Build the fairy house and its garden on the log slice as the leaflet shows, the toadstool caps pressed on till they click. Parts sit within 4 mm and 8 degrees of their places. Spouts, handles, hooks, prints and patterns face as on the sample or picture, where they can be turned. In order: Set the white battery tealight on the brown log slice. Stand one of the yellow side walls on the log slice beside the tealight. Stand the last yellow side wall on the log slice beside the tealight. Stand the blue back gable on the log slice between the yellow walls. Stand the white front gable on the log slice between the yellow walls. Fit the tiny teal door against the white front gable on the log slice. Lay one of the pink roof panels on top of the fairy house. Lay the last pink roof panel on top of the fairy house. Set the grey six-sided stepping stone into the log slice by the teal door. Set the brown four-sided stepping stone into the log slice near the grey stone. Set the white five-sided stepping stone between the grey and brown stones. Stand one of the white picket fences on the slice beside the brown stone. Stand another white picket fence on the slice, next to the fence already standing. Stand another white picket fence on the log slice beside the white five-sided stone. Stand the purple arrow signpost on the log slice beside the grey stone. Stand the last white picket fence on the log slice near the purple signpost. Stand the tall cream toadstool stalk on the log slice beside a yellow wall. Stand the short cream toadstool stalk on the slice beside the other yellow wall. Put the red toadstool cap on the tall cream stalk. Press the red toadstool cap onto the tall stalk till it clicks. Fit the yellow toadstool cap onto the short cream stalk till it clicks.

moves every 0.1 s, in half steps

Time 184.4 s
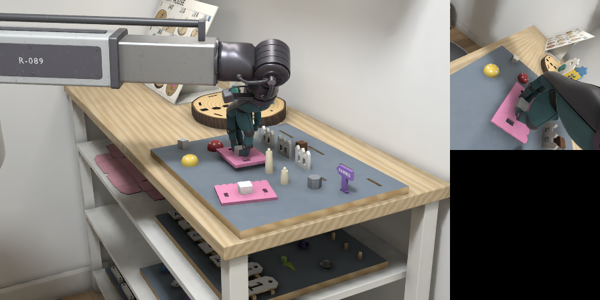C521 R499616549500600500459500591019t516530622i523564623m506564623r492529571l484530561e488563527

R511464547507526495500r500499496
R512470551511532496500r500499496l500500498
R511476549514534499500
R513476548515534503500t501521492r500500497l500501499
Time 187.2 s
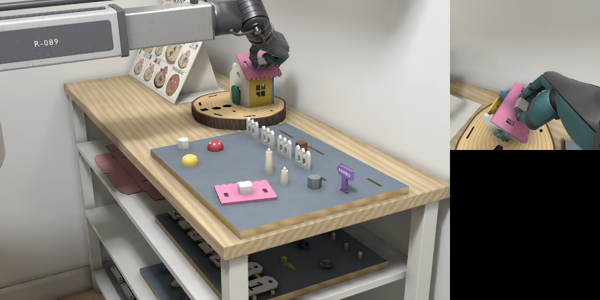C521 R514591635468575557589502546019t516530622i524564623m507564623r492529564l483531557e483554582

R500502500
hold
hold
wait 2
R502498498
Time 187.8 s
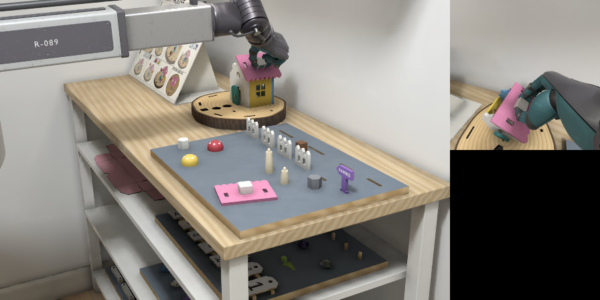C521 R514591635469575558589502546019t516530622i524564623m507564623r492529564l483531557e483554582

hold
hold
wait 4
R502502500498498500500
R500502502498494498500
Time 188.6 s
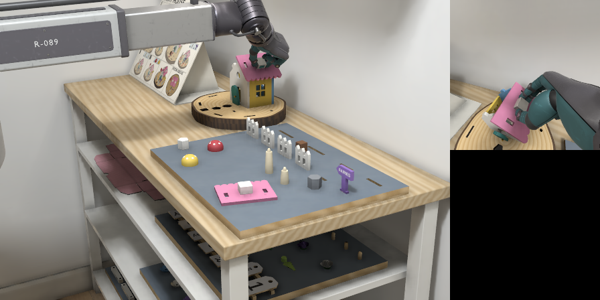C521 R514591635468576557589502546019t516530622i524564623m507564623r492529564l483531557e483554582

R501502504498494498500
R501502504496496501500
R500504502496496503500t502520493
R500504502
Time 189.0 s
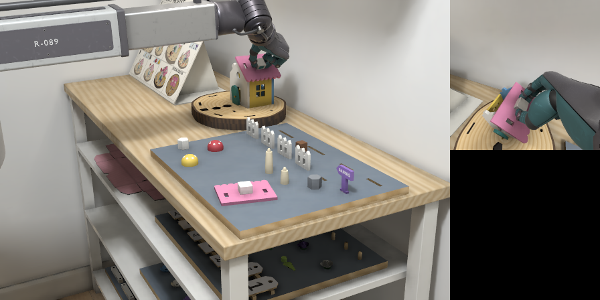C521 R514592636466577554587504550019t516530622i524564623m507564623r492529564l483531557e485554583

R500504502500500502500
R500504502
R502504502502502498500
R500502502
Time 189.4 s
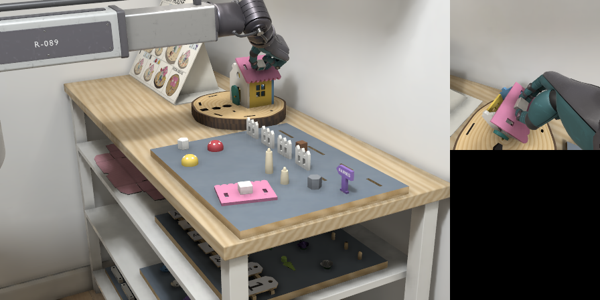C521 R514593636466577554587504549019t516530622i524564623m507564623r492529564l483531557e485555583

R498502502502502498500
R496504503503506495500
R494506503503506495500
R497508505
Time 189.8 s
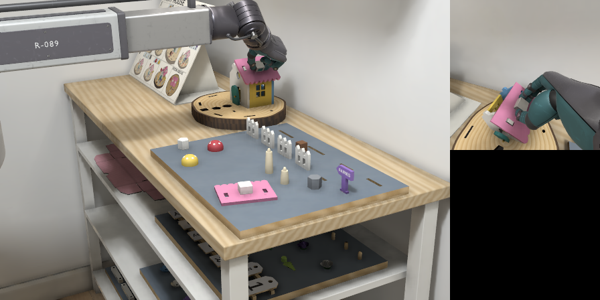C521 R513594637470577557589500546019t516530622i524564623m507564623r492529564l483531557e482556584

R499506504
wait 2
Rt501515495i499492498m499492497
R500500500t500505498i500497499m500497499r500500499
R502500500t500499500i500501500m500501500r500500499l500500499
R502498498r499500500l499500500
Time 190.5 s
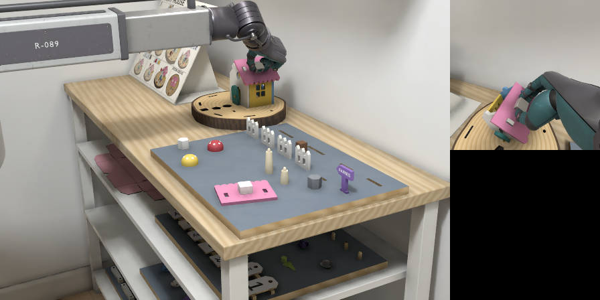C521 R513594637470577557589500546022t516528622i524565623m507565623r492529564l483531556e481557584

Ri500501500m500501500r499500500l500500501
R502498498t500499500i500501500m500501500r500500501l501500501
R504498497t500498500i500503500m500503500r501500500l501500500
R503494495t500493500i500506500m500506500r500500503l500500502
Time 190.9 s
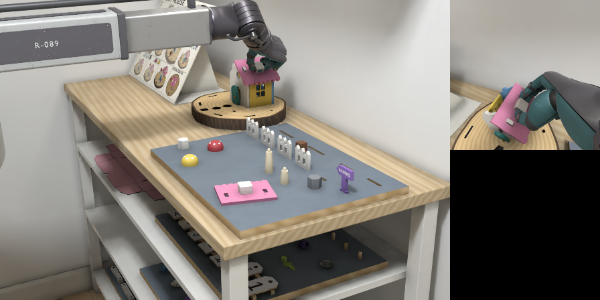C521 R513593637470577557589500546026t516527622i524568623m507568623r492529565l483531557e482557584

R506486489t500491500i500509500m500509500r499501507l500499506
R509478474t500492500i500508500m500508500r499501506l500500506
R504482446498500498500l500501509
R499490421493502497500r500501503
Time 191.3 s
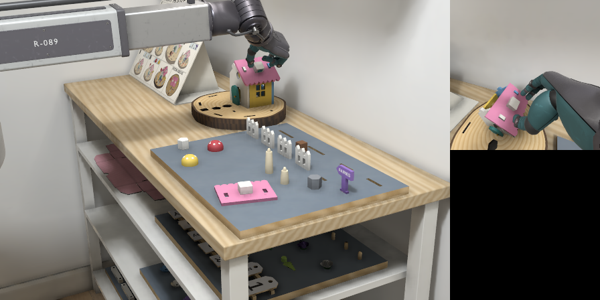C521 R514590628471578556589500546043t515518622i524577623m507576623r491530572l482531565e482553578

R492498406489504498500r500501503
R491504400486504499500r500501503
R489506400483504497500r500501503l500501502
R489508400481506495500l500501502
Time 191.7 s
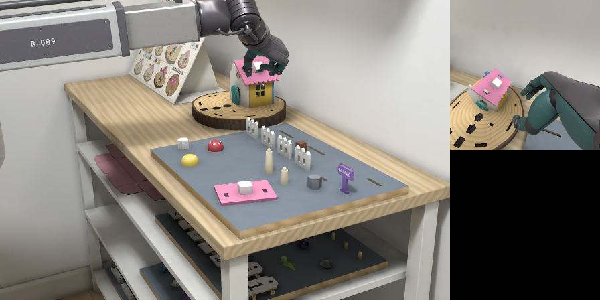C521 R512590606475584548590502543044t515518622i524577623m507577623r492531577l482532568e477551563

R487510399481506495500r500500502l500501502
R487512401481506495500
R489512400481506495500l500500502
R487514401481506495500
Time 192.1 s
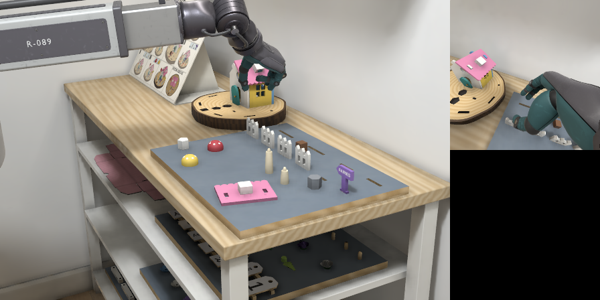C521 R509593583481591538593504538044t515518622i524577623m507577623r492531578l482532570e470549549

R487514401481508495500
R487514401481508495500
R487516401481506495500
R487516401481506495500
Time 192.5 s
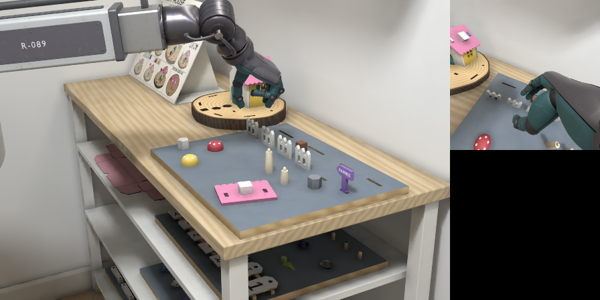C521 R506596561486595526595505532044t515518622i524577623m507577623r492531578l482532571e464549537

R487516401482508493500
R488518403482508493500
R487520401481508495500
R487520401480508494500
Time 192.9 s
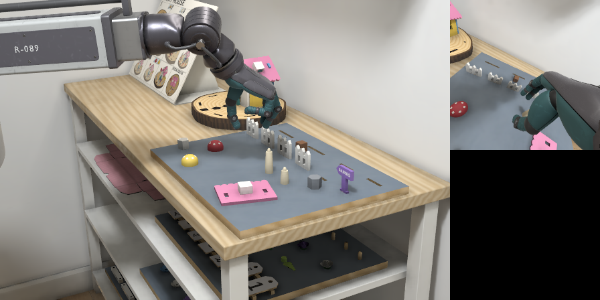C521 R503600538492599515597504525044t515518622i524577623m507577623r492531578l482532571e457551524

R488522403482508493500
R488524403482508493500
R488524405484506493500
R487528409487506494500
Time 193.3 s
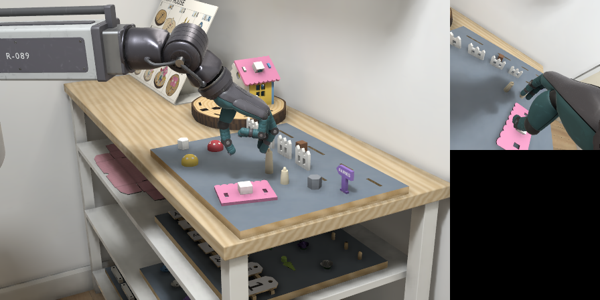C521 R500605517498600504598501520044t515518622i524577623m507577623r492531578l482532571e451554513

R490534427491504498500
R495538450494502499500
R497532474
R501522494
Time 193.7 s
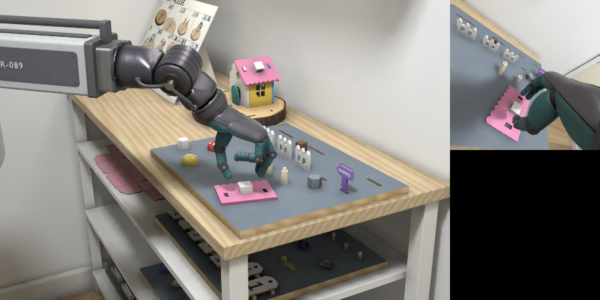C521 R499612507499600501598501519044t515518622i524577623m507577623r492531578l482532571e449560505

hold
hold
R500500502
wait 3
R502500502
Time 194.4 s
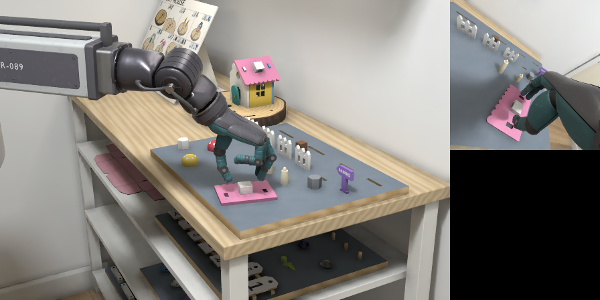C521 R499613507499600501598501519044t515518622i524577623m507577623r492531578l482532571e449561505

R503500504
hold
hold
hold
R502512502t500504500i500496500m500496500
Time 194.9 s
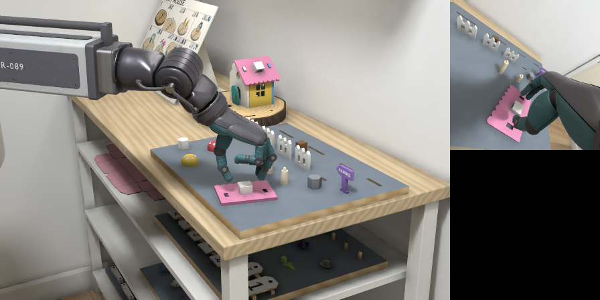C521 R499613507499600501598501519044t515518622i524577623m507577623r492531578l482532571e449561505

R502522502500498500500t500505500i500495500m500495500
R502522502t500505500i500495500m500495500
R500520500t499505500i500495500m500495500
R500514500t499504500i500495500m500495500
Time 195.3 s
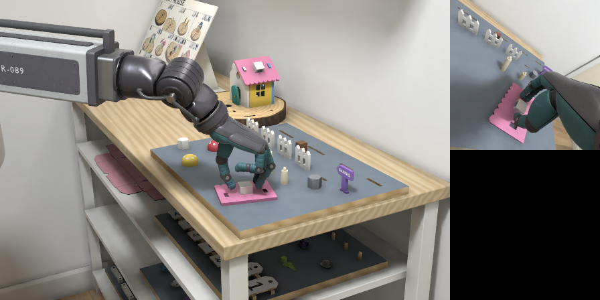C521 R499618508499600501598501520033t515523622i524571623m507571623r492531578l482532571e449565505

R502508500t500505500i500495500m500495500
R502504502t500505500i500495500m500495500
Rt500505500i500495500m500495500
Rt500505500i500494500m500494500
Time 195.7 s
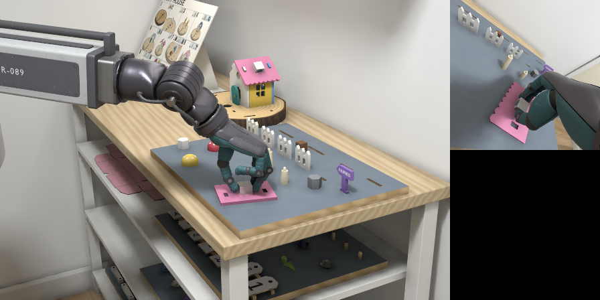C521 R499619508499600501598501520022t515528622i524565623m507565623r492531578l482532571e449566505

Rt500504499i499498500m499498499
Rt501512496i499495499m499495498r500499497l501500498
Rt502520492i498491498m499491496r500499496l502499496
Rt502522491i499489497m500489495r500499496
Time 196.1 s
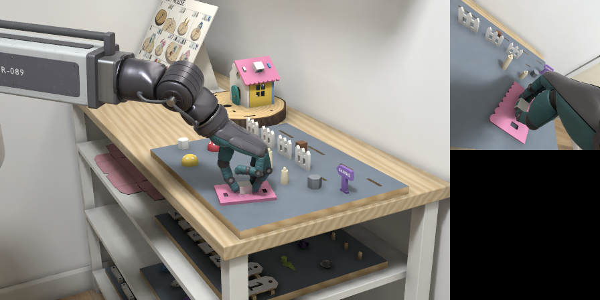C521 R499619508499600501598501520019t515530622i524564623m506564623r492531576l482532568e449566505

Rt502522492i498487497m500488495r500499496l502499496
Rr500499496l501499496
Ri498488497r500499496l501499496
R502498500r500499496l501499496
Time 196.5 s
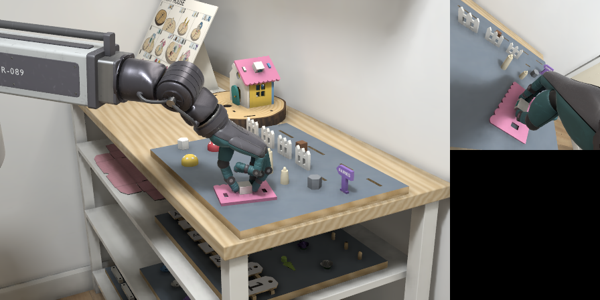C521 R499619508499600501598500520019t515529622i523563623m507563623r492529573l483530564e449566505

R502484500r500499496l501500497
R501468504r500499496l501500497
R505450517r500499496
R513438534
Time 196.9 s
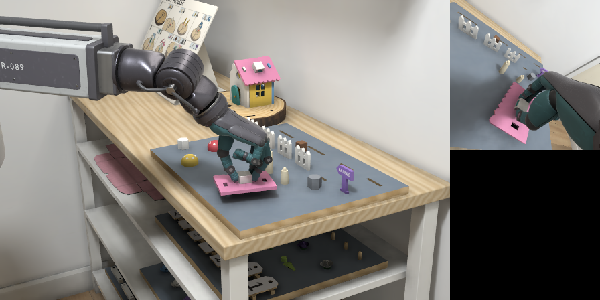C521 R499614508499600501598501520019t515529622i523563623m507563623r492528569l484530559e449560506

R527444558496498499500r500500496l500501499
R541456576493496497500
R541464588491496496500
R534468593491496494500
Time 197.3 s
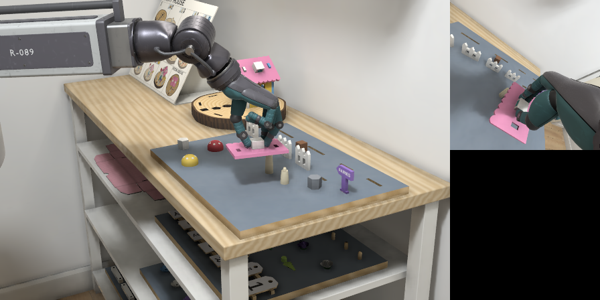C521 R507601524501600495598500522019t515529622i523563623m507563623r492528566l483531557e455552520

R520470598491494494500
R509472600489494494500
R500474600489494496500
R495474601491494496500
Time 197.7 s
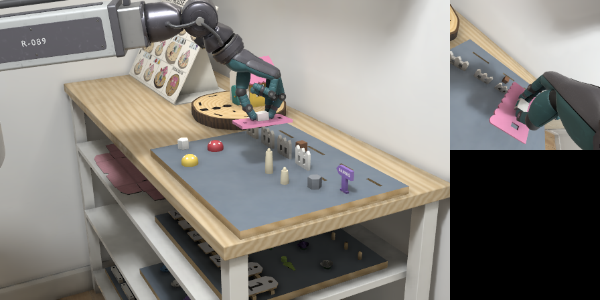C521 R509595546505599487597498526019t515529622i523563623m507563623r492528566l483531557e456547540

R486476600491494496500
R482478599489496496500
R477478596489496496500
R471478597489494496500
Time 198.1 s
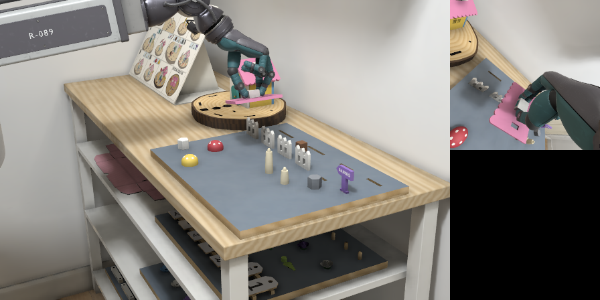C521 R506590565509597479596497529019t515529622i523563623m507563623r492528566l483531557e451543560

R467478596489494496500
R467478594489494496500
R469478595489494496500
R469480595487494496500t504522491i499489497r500501498l500501500
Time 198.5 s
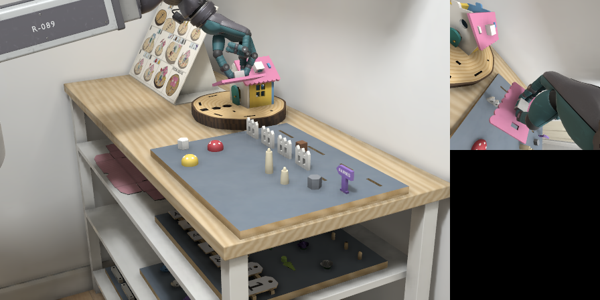C521 R498584588515594470594496534019t515529622i523563623m507563623r492528566l483531557e443540579

R473480597487494496500
R480480599487492496500
R488482600485492497500
R497486600485494497500
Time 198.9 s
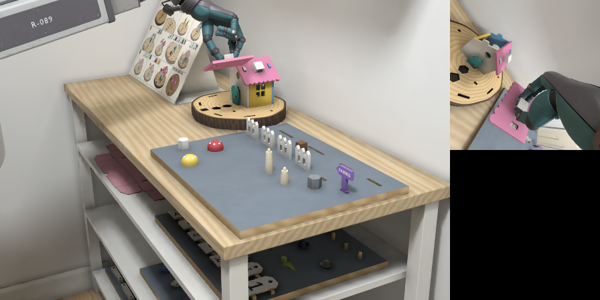C521 R493580610520590460592497539019t516530622i524563623m507563623r492529564l483532557e439538600

R505488601487494496500
R509490602487494496500
R513494601487494496500
R517498599487494496500
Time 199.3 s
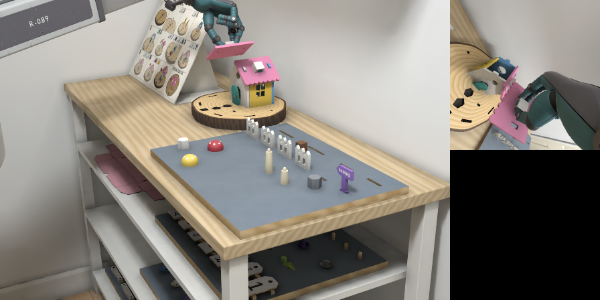C521 R494577633524584451590499543019t516530622i524563623m507563623r492529564l483532557e441537624

R521504600487496498500
R524512597487496498500
R526526593489496498500
R525540579493496497500
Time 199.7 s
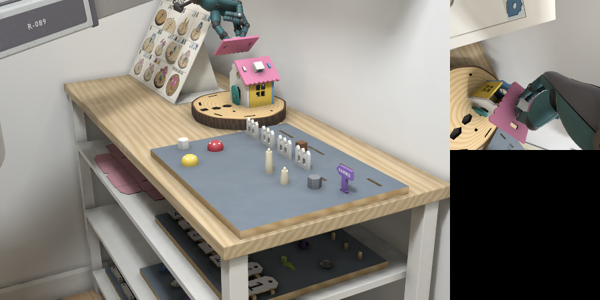C521 R499580655527578444589502545019t516530622i524563623m507563623r492529564l483532557e446540647

R522550543496496499500
R516550509
R511536492
R508520488
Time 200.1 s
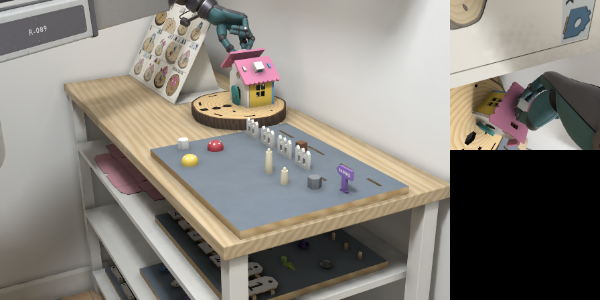C521 R502589660528577443588502547019t516530622i524563623m507563623r492529564l483532557e449549653

Rt502522492r499500498l501499500
hold
hold
hold
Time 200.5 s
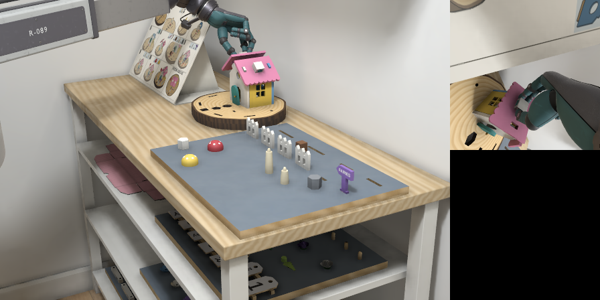C521 R503591659528577443588502547019t516530622i524563623m507563623r492529564l483531556e450550652

hold
R501498496
hold
hold
R502500498
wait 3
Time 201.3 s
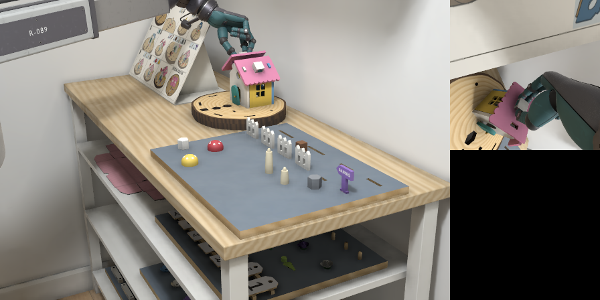C521 R502591658528577443588502547019t516530622i524563623m507563623r492529564l483531556e450549651

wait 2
R504500497500502500500
R506500497498506502500
R506502497499508504500
R506502497499506504500
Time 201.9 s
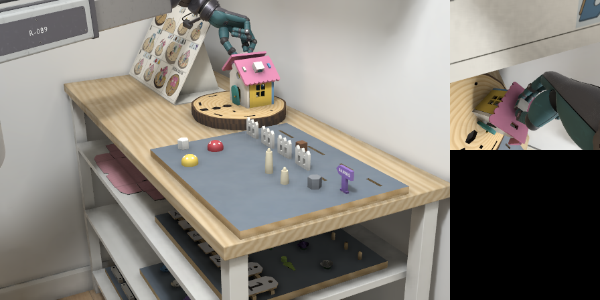C521 R503591658525577441590504544019t516530622i524563623m507563623r492529564l483531556e451549653

R504502497499504504500
R504504497
R503504495
R503504495
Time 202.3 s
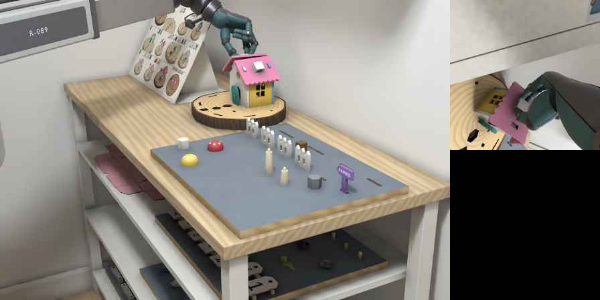C521 R503592658523577441591506542019t516530622i524563623m507563623r492529564l483531556e453550653

hold
R504502497502498498500
R501504496501496496500
R501504494503494493500
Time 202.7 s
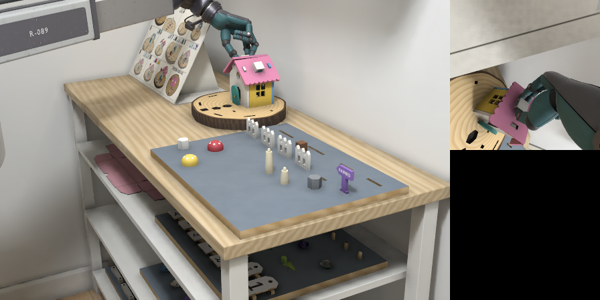C521 R504593657525577441590504543019t516530622i524563623m507563623r492529564l483531556e452551652

R501504494
R502506491502498498500
R503506493
hold
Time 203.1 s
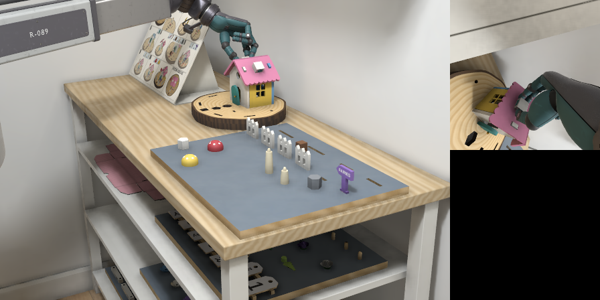C521 R504594656528577443589501545019t516530622i524563623m507563623r492529564l483531556e451552650

hold
Rt501511497i499494499m499494498r500500499l500500501
R502502498t500501500i500501500m500501500r500500501l501500500
R502500500t500499500r499500500l501500500
R502500500r500500499l501500500
Rt500499500i500501500m500501500r500500499l499500500
R500498500l500500501
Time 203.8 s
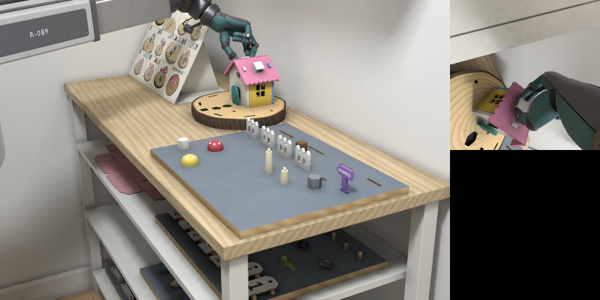C521 R504594656528577443589501545023t516528622i525565623m507565623r492528564l483531556e451552650

Rt500495500i500505500m500505500r500500501
R500496502i500505500m500506500r500501505l500500506
R497488507t500497500m499505500r500501506l500501509
R496478511i499502500l500500507
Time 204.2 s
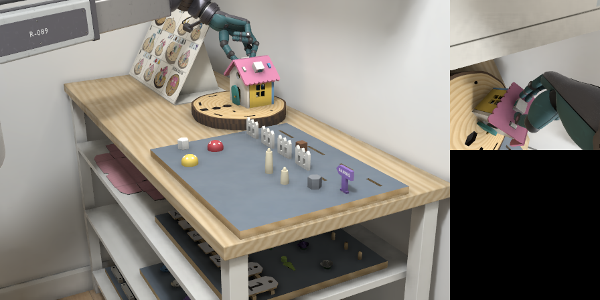C521 R503592657528577443589501545032t515523622i525570623m507571623r492529569l482531561e450551651

R498466502r499502507l500500506
R502456489r499502507l500500505
R504462479r499500504
R506476477r500501503l500501502
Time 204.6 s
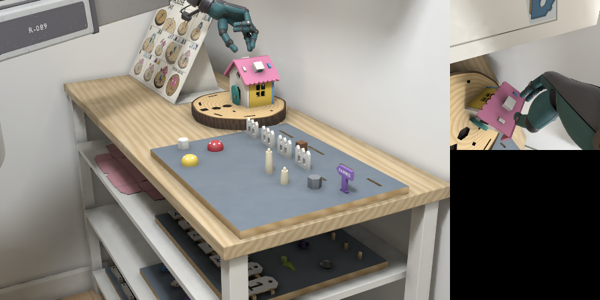C521 R503584656528577443589501545033t515523622i524571623m506572623r491531577l482531568e450544649

R505488485l500501502
R503498495
Rl500501502
hold
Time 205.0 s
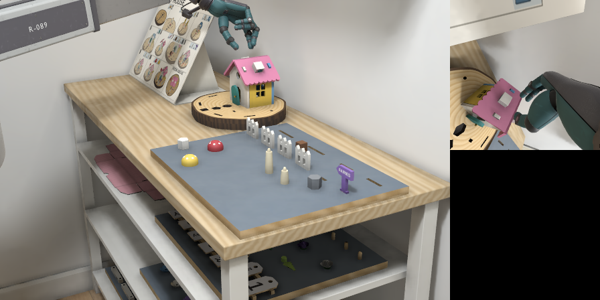C521 R504583654528577443589501545033t515523622i524571623m506572623r492532578l482532570e450543648

Ri500501500
Rt500497500i500505500m500497498
Rt499487502i497516500m499486493
Rt499475501i496525497m499474481
Rt500473500i495525496m500471471
